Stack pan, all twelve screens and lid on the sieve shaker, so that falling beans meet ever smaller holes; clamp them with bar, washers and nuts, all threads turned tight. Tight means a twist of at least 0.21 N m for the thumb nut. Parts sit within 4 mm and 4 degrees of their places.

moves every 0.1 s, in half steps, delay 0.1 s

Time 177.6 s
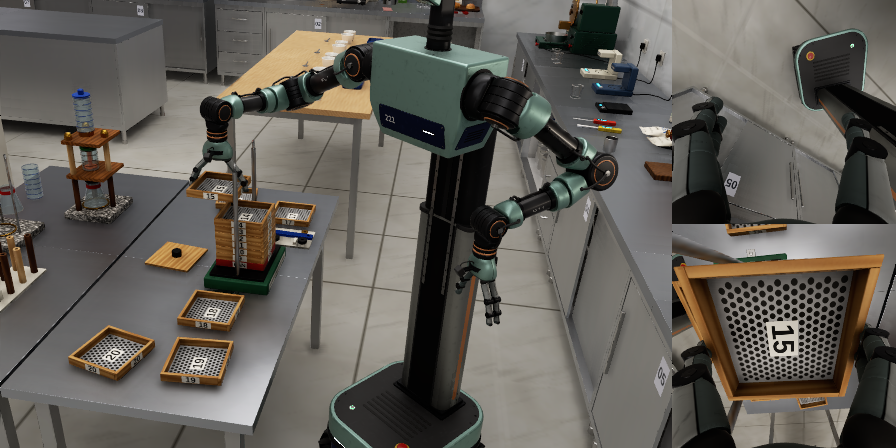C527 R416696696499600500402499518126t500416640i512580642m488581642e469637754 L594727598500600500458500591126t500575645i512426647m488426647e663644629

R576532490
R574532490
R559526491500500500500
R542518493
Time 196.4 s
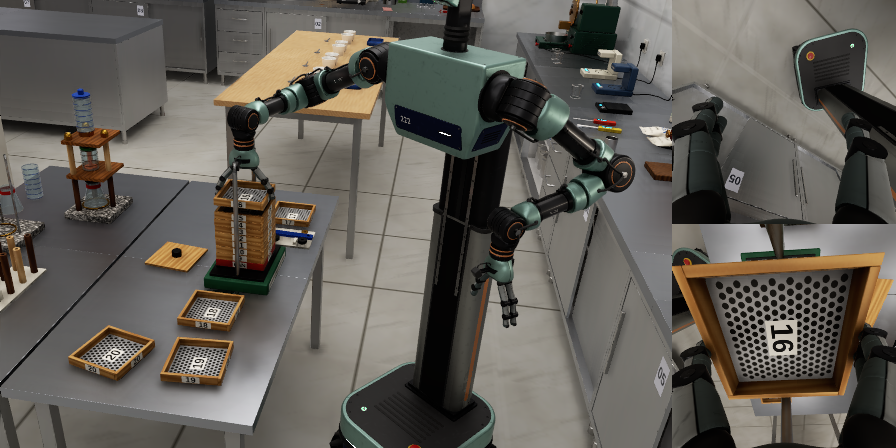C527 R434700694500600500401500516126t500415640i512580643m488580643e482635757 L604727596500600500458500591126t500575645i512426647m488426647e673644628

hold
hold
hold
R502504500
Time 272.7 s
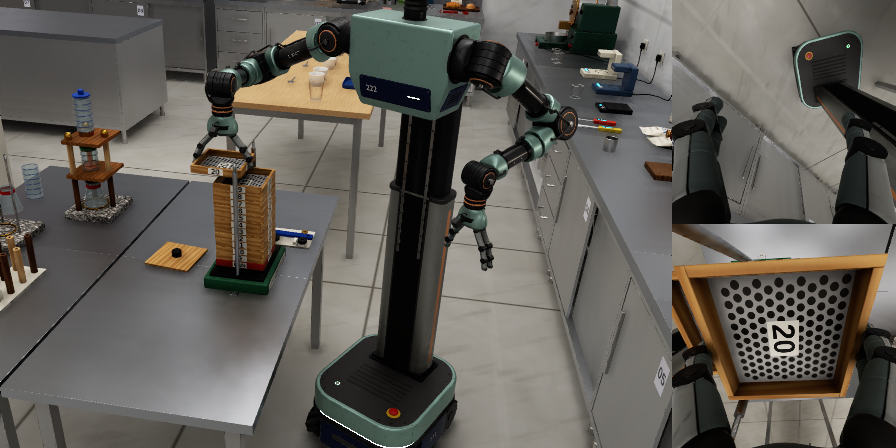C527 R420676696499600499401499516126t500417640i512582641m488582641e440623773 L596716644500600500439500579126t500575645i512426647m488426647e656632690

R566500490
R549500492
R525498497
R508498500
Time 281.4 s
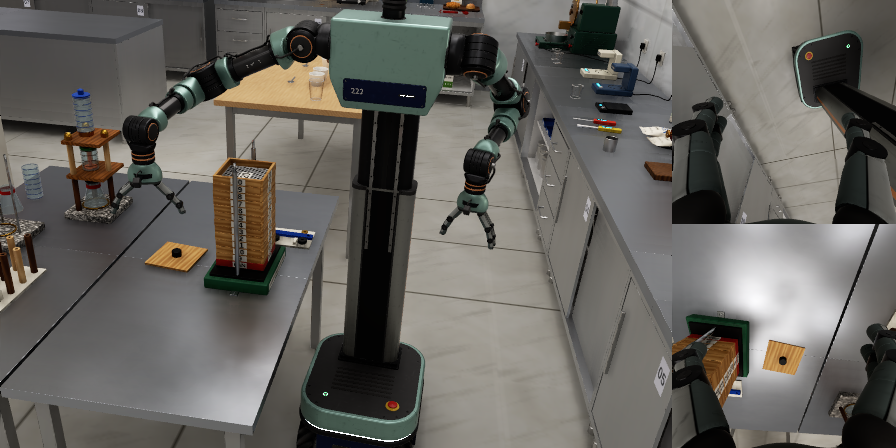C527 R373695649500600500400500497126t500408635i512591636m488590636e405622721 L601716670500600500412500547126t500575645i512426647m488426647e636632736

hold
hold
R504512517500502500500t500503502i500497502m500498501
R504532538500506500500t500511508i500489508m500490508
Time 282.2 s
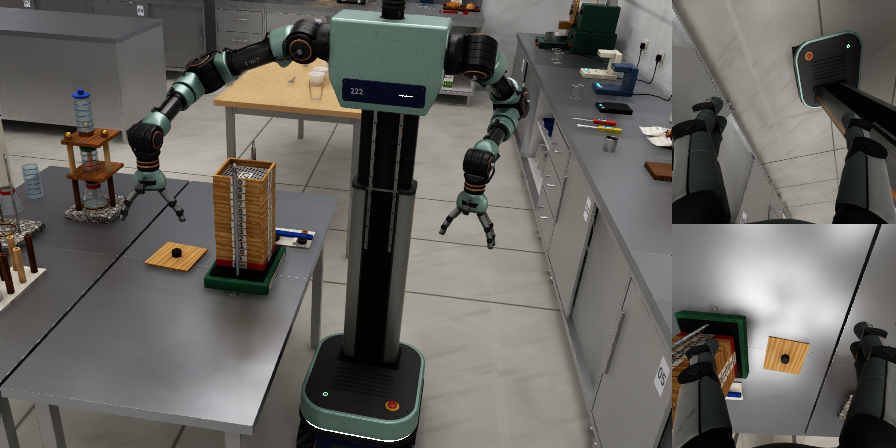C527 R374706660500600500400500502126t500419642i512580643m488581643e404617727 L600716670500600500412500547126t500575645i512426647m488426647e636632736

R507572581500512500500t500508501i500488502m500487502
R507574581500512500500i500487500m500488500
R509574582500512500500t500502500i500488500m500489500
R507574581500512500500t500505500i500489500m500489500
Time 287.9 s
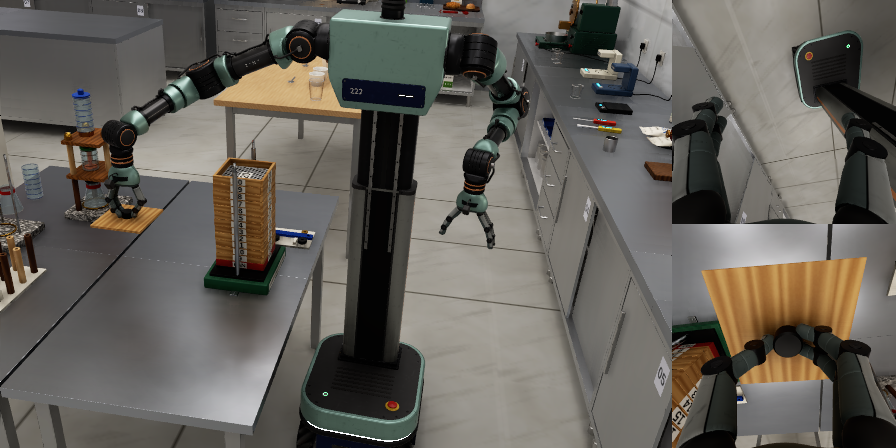C527 R353703665500600500403500522022t500482645i512521646m488522646e404621721 L600716670500600500412500547126t500575645i512426647m488426647e636632736

R475436447
R483454464
R492474480500498500500
hold
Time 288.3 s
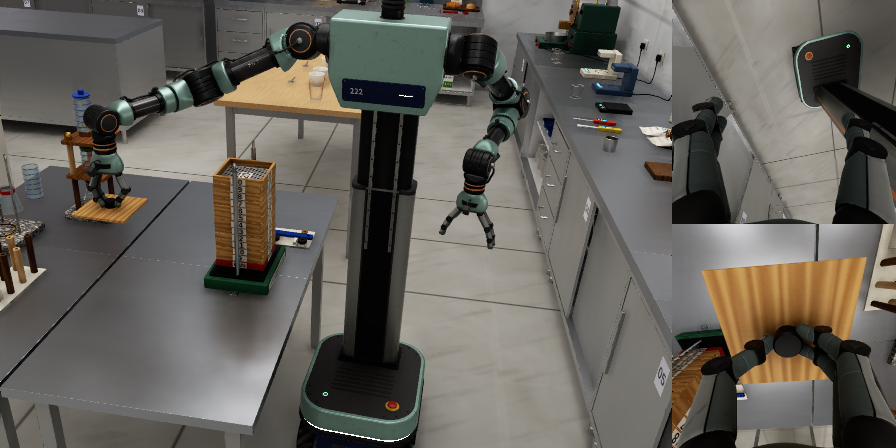C527 R347691654500600500402500521022t500482645i512521646m488522646e404623708 L600716669500600500412500547126t500575645i512426647m488426647e636632736

R504496501
hold
hold
hold
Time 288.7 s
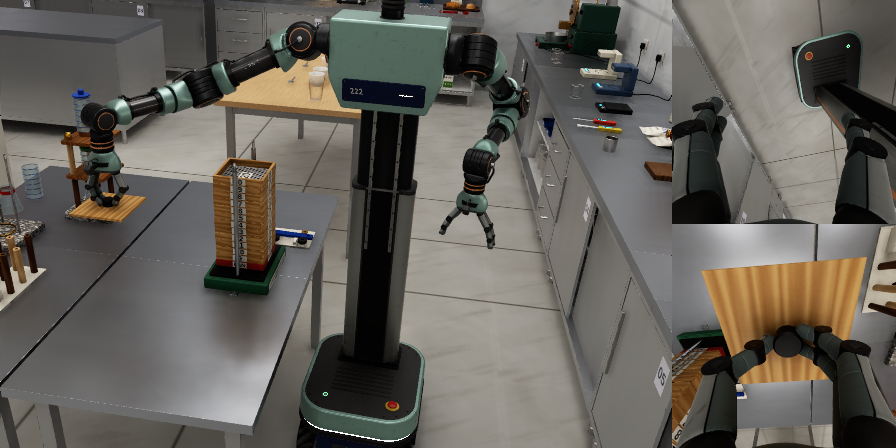C527 R346690653500600500402500520022t500482645i512521646m488522646e404623707 L600716670500600500412500547126t500575645i512426647m488426647e636632736

Rt500526487m500477491
hold
R502494502
hold
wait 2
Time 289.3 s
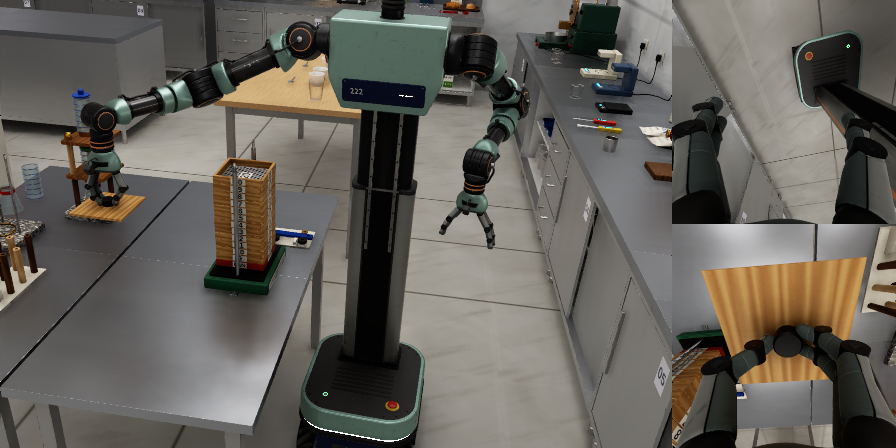C527 R346689653500600500402500520022t500482645i512521646m488522646e404623707 L600716670500600500412500547126t500575645i512426647m488426647e636632736

B497501500
B490505500
B478509500
B466514500
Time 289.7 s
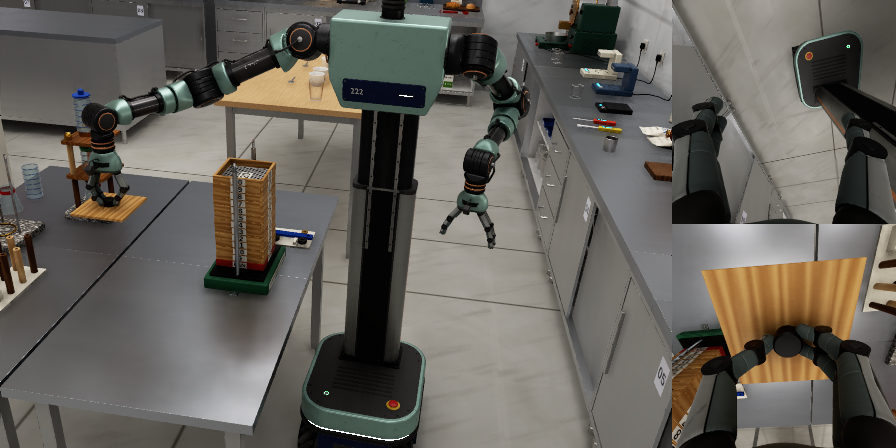C527 R347690654500600501402500520022t500482645i512521646m488522646e405623708 L601716671501600500412500547126t500575645i512426647m488426647e637632737

B456518501
B448523501
B443525500
B440526500
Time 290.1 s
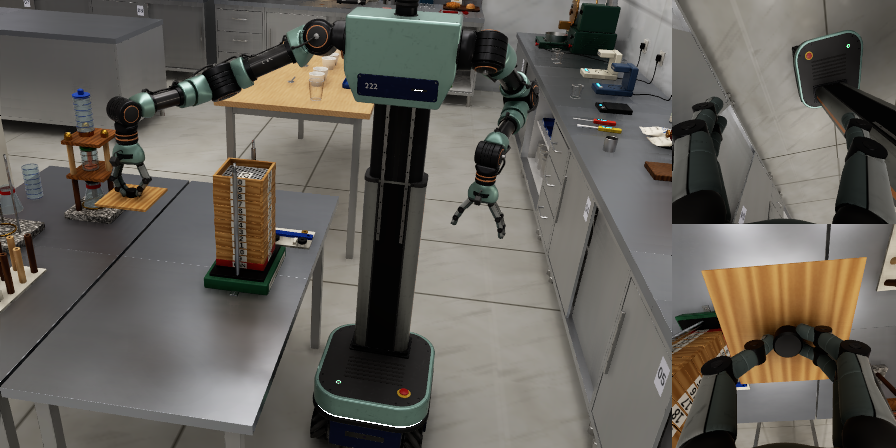C527 R360689672500600500402500520022t500482645i512521646m488522646e416622724 L614716690500600500411500546126t500575645i512426647m488426647e648632753

B439525501
R501500496 B440525501
B444524500
B451521500
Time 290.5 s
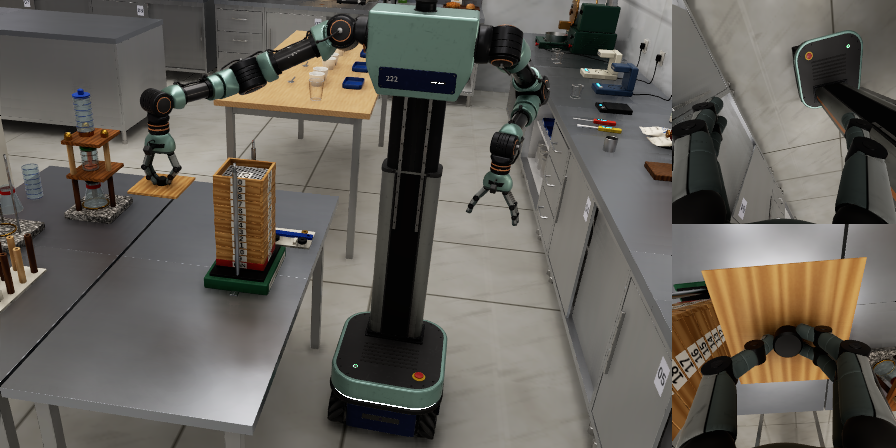C527 R376690694500600500402500520022t500482645i512521646m488522646e432623746 L630716712500600500411500546126t500575645i512426647m488426647e663632776

B460517500
B470513500
B481508500
B492504500
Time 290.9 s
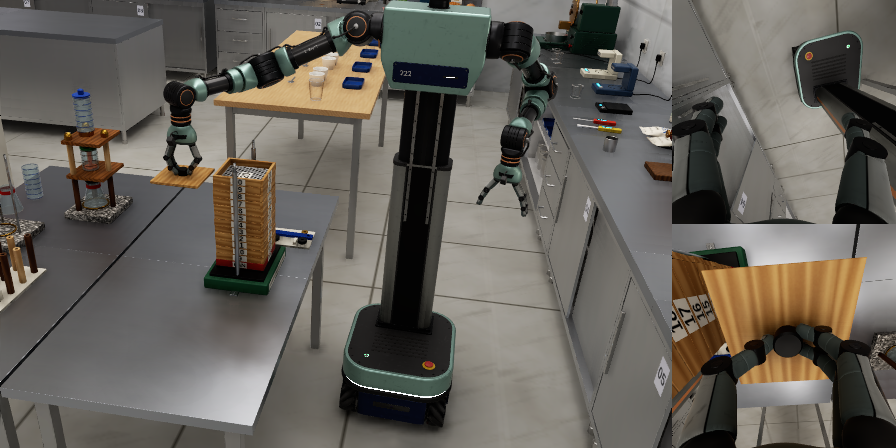C527 R386689710499600500402500520022t500482645i512521646m488522646e443623762 L640716727500600499411500546126t500575645i512426647m488426647e675632792

hold
hold
hold
hold
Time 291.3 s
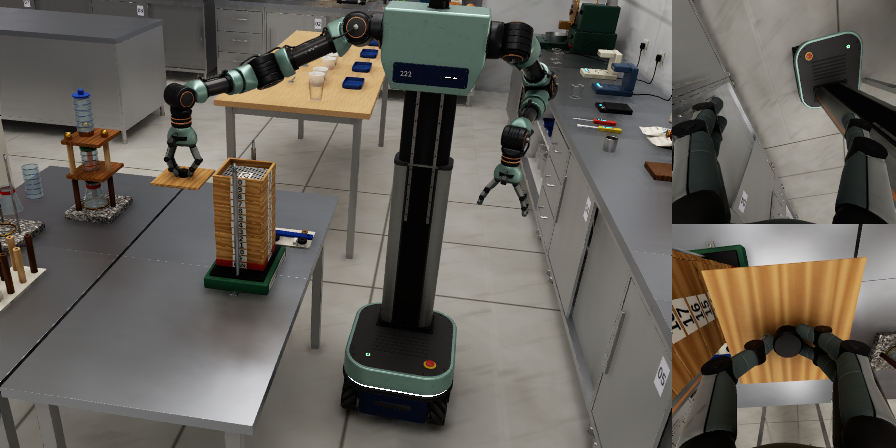C527 R386690709500600500402500520022t500482645i512521646m488522646e444623763 L640716726500600500411500546126t500575645i512426647m488426647e676632793

hold
hold
hold
hold
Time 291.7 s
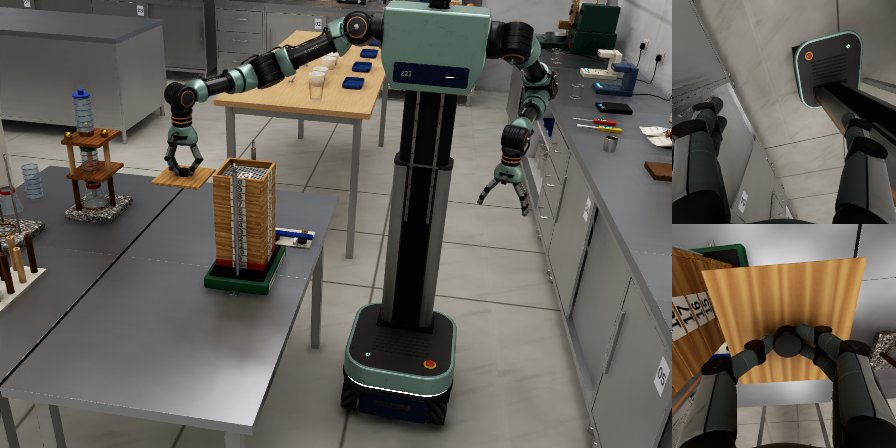C527 R386689710500600500402500520022t500482645i512521646m488522646e444623764 L641716727500600500411500546126t500575645i512426647m488426647e676632793

Rt500525488m500476490
hold
R503484497
R503462488
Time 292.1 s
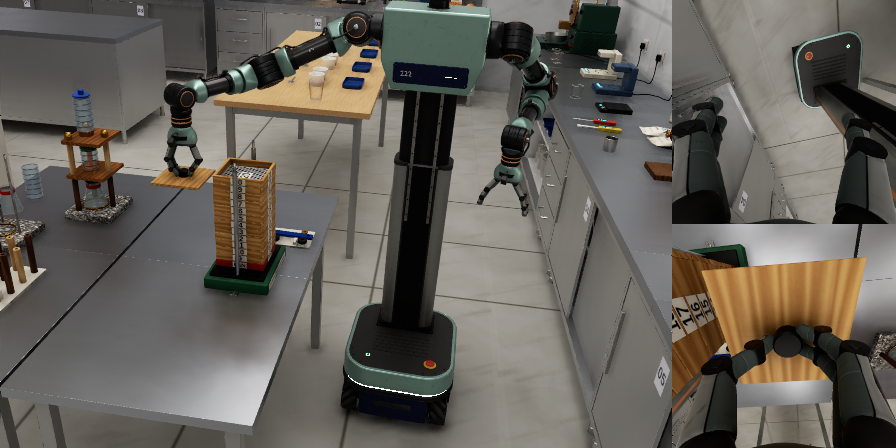C527 R386689709500600500402500520022t500482645i512521646m488522646e444623763 L640716727500600500411500546126t500575645i512426647m488426647e676632793

R507436477500498500500
R519416469
R534412468500498500500
R544424475500498500500
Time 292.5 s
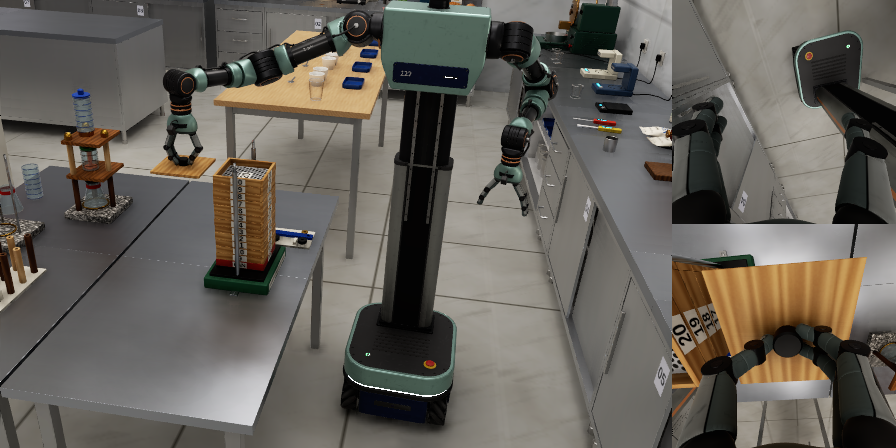C527 R388676704500600500402500519022t500482645i512520646m488522646e443620762 L640716727500600500411500546126t500575645i512426647m488426647e676632793

R558446480500496500500
R570472481
R582492481500498500500
R590498483
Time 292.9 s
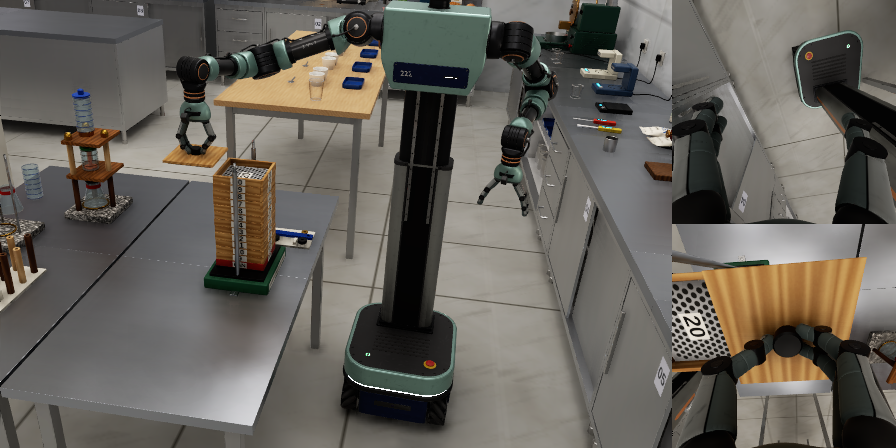C527 R401667699499600500401499517022t500482645i512520646m488522646e441616766 L640716727500600500411500546126t500575645i512426647m488426647e676632793

R593498486498498500500
R591496485
R593496488
R591496487500500498500
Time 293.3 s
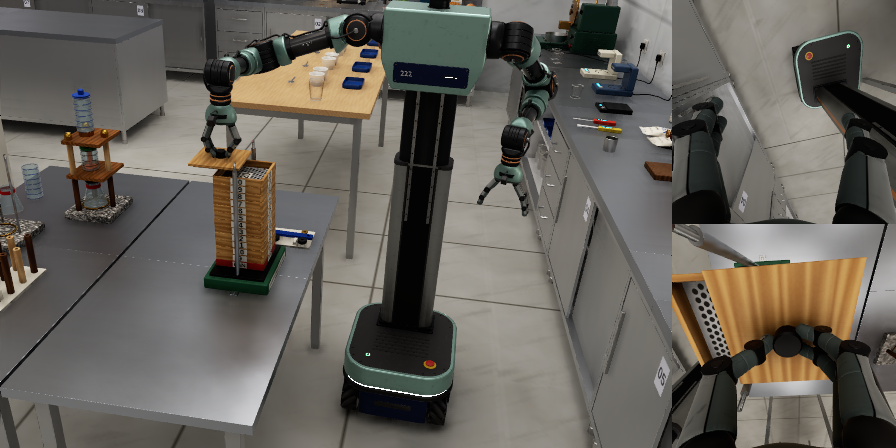C527 R420667696499600500401499516022t500482645i512520646m488522646e441614772 L641716727500600500411500546126t500575645i512426647m488426647e676632793

R579496487
R564496489
R544496493
hold
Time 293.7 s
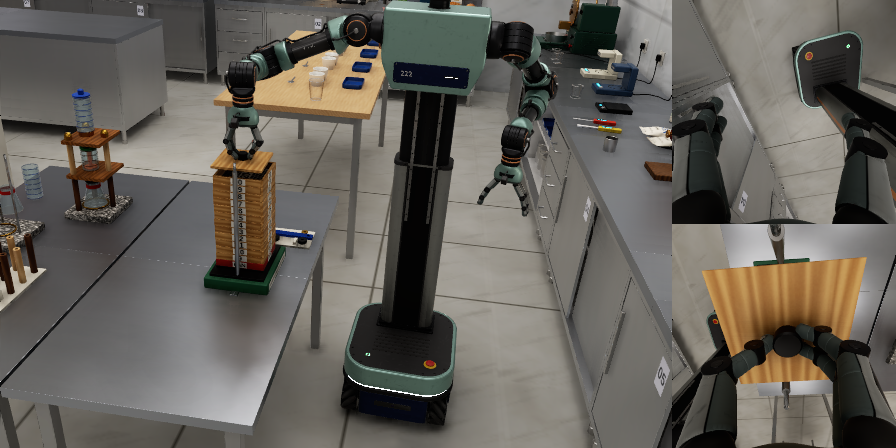C527 R435667693500600500401500516022t500482645i512520646m488522646e442619772 L641716727500600500411500546126t500575645i512426647m488426647e676632793

hold
hold
hold
hold
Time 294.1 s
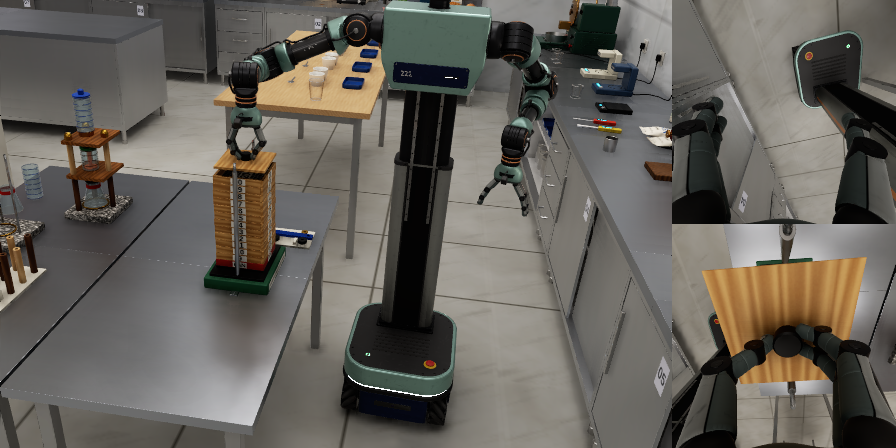C527 R436667693500600500401500516022t500482645i512520646m488522646e443620771 L641716727500600500411500546126t500575645i512426647m488426647e676632793

hold
R500504502500502500500
R498512502
R500514502500502500500
R500512502
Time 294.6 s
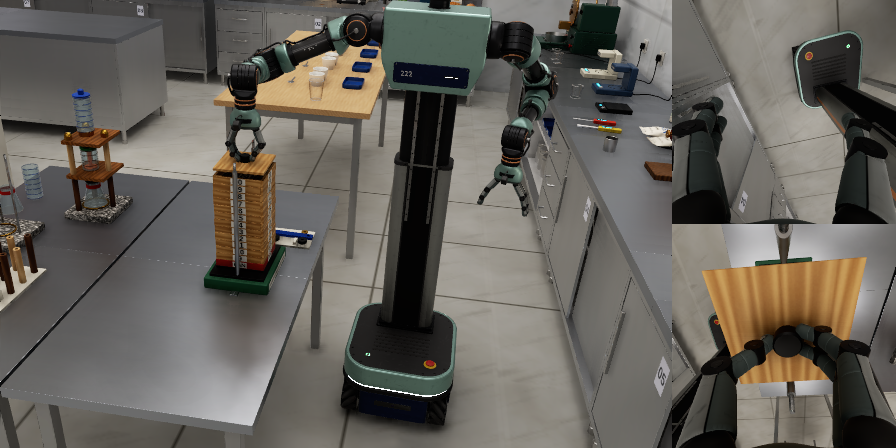C527 R436669693500600500401500517022t500482645i512520646m488522646e443621771 L641716727500600500411500546126t500575645i512426647m488426647e676632793

R502512502
R502510500
R502508500
R502508500
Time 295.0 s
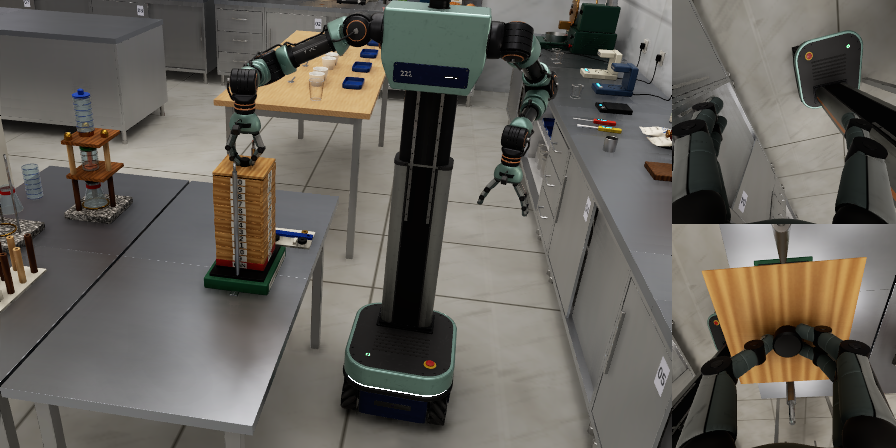C527 R435672693500600500401500517022t500482645i512520646m488522646e444623771 L641716727500600500411500546126t500575645i512426647m488426647e676632793

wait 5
R502498500
hold
hold
hold
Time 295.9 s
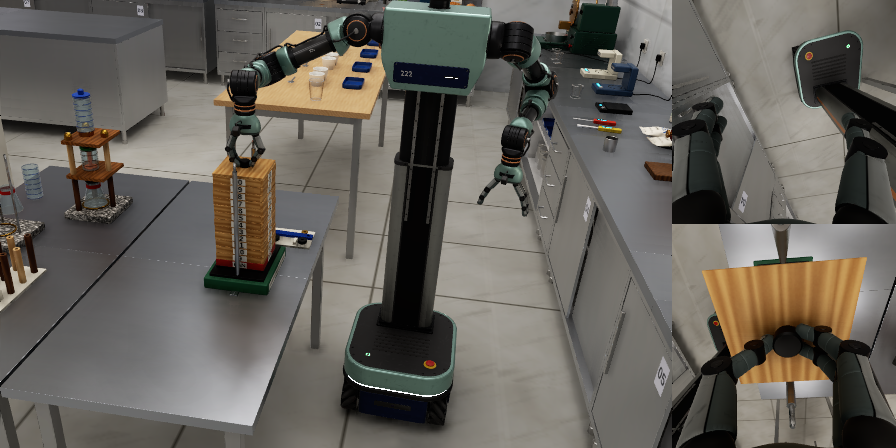C527 R435673693500600500401500517022t500482645i512520646m488521646e445623771 L641716727500600500411500546126t500575645i512426647m488426647e676632793

hold
R502496500
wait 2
R502498500t500518493i500484495m500483494
R502500502t500505498i500495499m500495499
R503502503t500499500i500501500m500501500
Rt500498500i500502500m500502500
Rt500497500i500503500m500503500
R502502502500502500500t500495500i500504500m500504500
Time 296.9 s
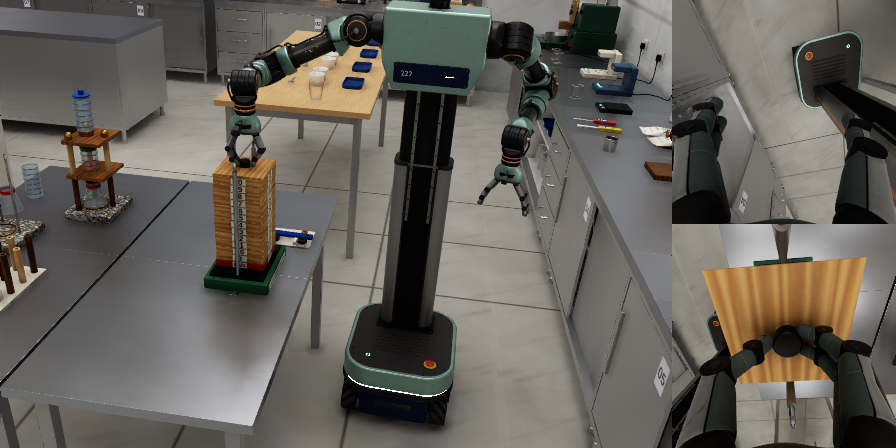C527 R435673693500600500401500517026t500480645i512522646m488524646e445623771 L641716727500600500411500546126t500575645i512426647m488426647e676632793

Rt500487500i500510500m500510500
Rt500485500i500512500m500512500
Rt500486500i500512500m500512500
Rt500491500m500509500
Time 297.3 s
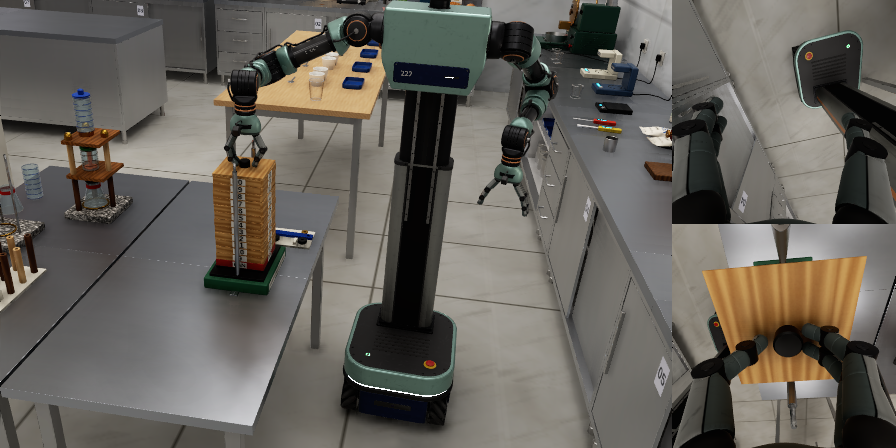C527 R436673693500600500402500518042t500470645i512529646m488530646e444623772 L641716727500600500411500546126t500575645i512426647m488426647e676632793

Rt500497501i500504501m500504501
Rt500511499i500493500m500492500
R500496502t500523495i500483497m500482497
R500482502t500532490i500475494m500474494
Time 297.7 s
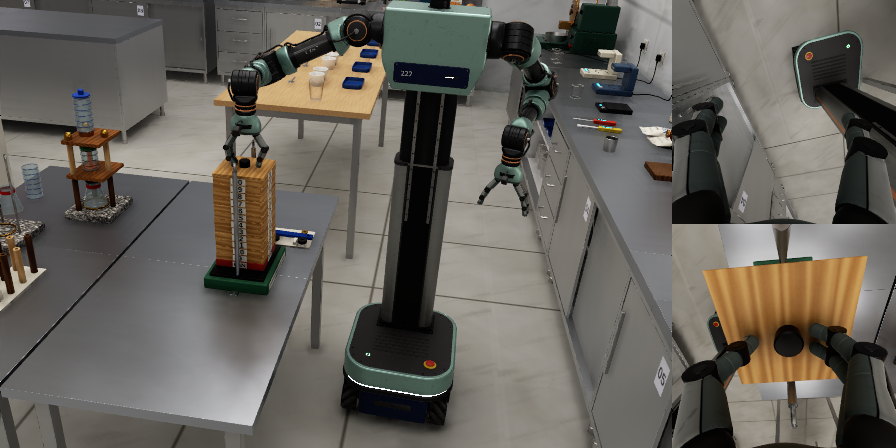C527 R436673693500600500402500518054t500464645i512535646m488536646e444623772 L641716727500600500411500546126t500575645i512426647m488426647e676632793

R502464500500498500500i500480495m500479495
R502444500500490500500t500486504i500509503m500509503
R504436501500484500500t500482504i500512503m500511503
R504438501500476500500t500480504i500513502m500513502
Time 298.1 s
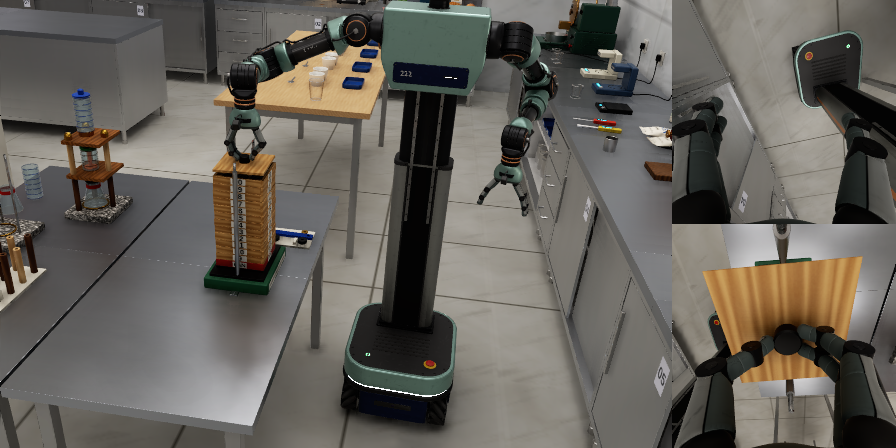C527 R435667693500600500401500515025t500481642i512522645m488523645e442619772 L640716727500600500411500546126t500575645i512426647m488426647e676632793

R503452503500474500500t500492502i500506501m500505501
R500464502500476500500t500501500i500500499
R500474502500480500500i500498500m500498500
hold
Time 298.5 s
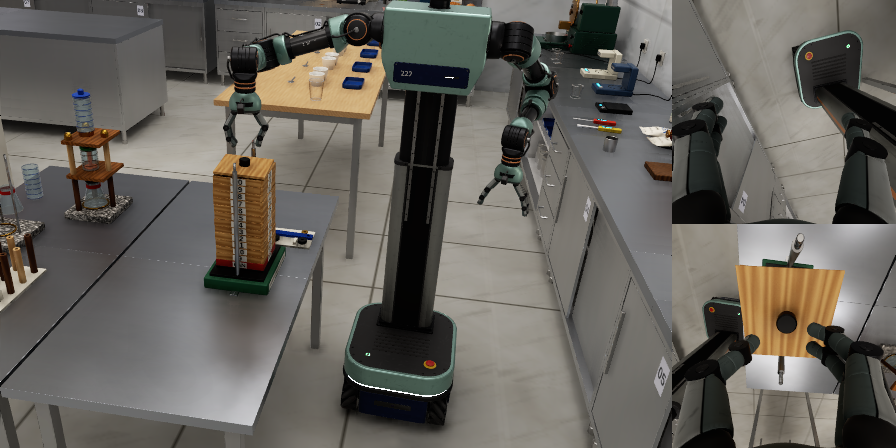C527 R436657693500600500400500498051t500465646i512533647m488533647e440613771 L641716727500600500411500546126t500575645i512426647m488426647e676632793

R502494500i500499500
Rt500501500
hold
hold
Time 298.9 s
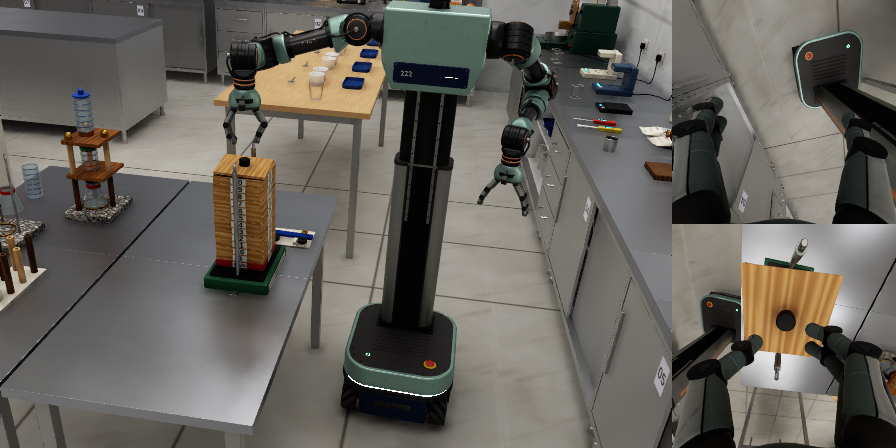C527 R435655693500600500400500493047t500468646i512531647m488531647e440612771 L641716727500600500411500546126t500575645i512426647m488426647e676632793

hold
Rt500493502i500507502m500507502
Rt500482504i500520503m500521503
Rt500465502i500535502m500530502
Rt500467499i500535498m500530499
Rt500477497i500525496m500525496
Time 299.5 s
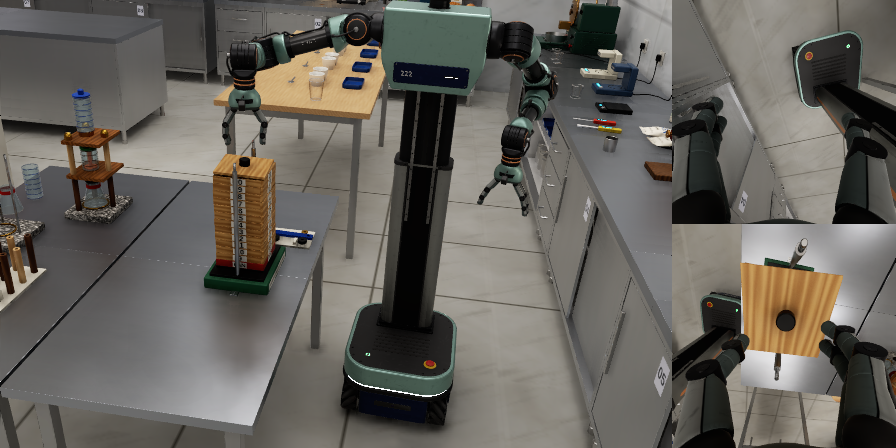C527 R435655693500600500400500493095t500444650i512556650m488554650e440612771 L641716727500600500411500546126t500575645i512426647m488426647e676632793

Rt500486496i500512497
Rm500508498
hold
Rt500499500 B499500500
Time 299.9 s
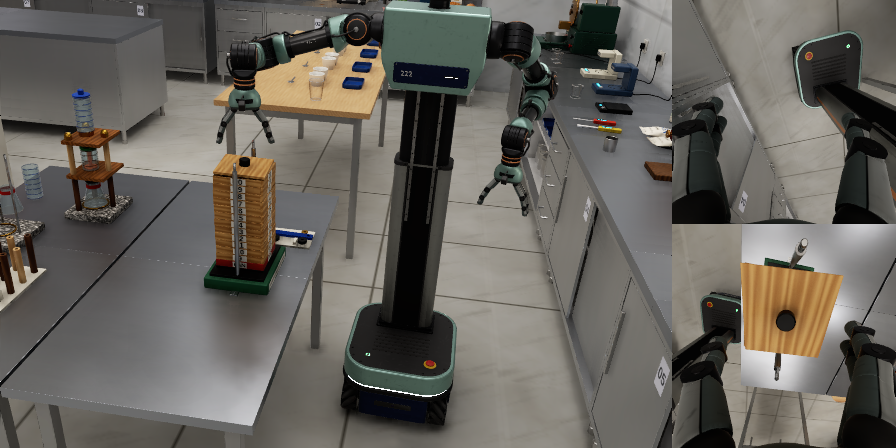C527 R435655693500600500400500493126t500425646i512574647m488574647e440612771 L641716727500600500411500546126t500575645i512426647m488426647e676632793

B492501500
Rt500501500 B479503500
B463505500
B452507500
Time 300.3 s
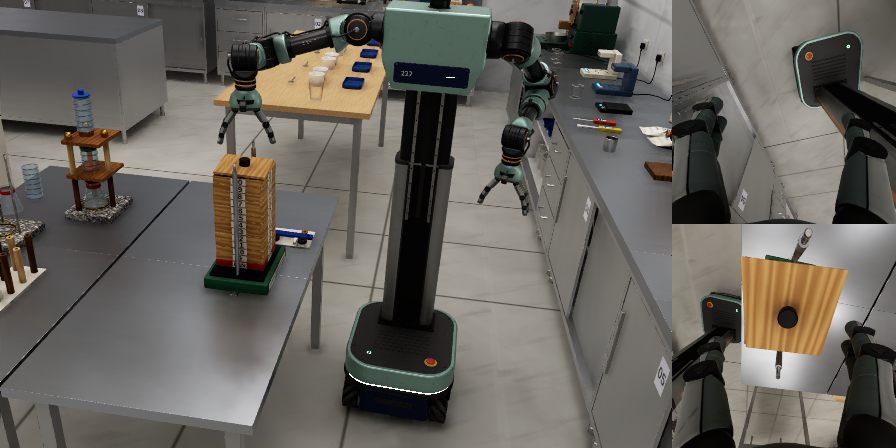C527 R436656696500600500400500493126t500425646i512574647m488574647e441611775 L642716730500600501411500546126t500575645i512426647m488426647e677632797

B444508500
B440509500
B438509500
B444508500
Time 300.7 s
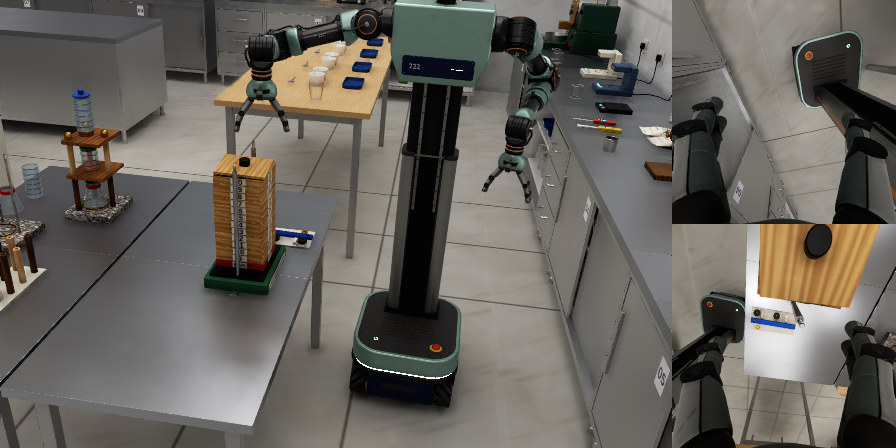C527 R446655722500600500400500493126t500425645i512574647m488574647e449610797 L651716756500600500411500546126t500575645i512426647m488426647e685632819

B452507500
B462505500
R500502492 B475504500
B489502500
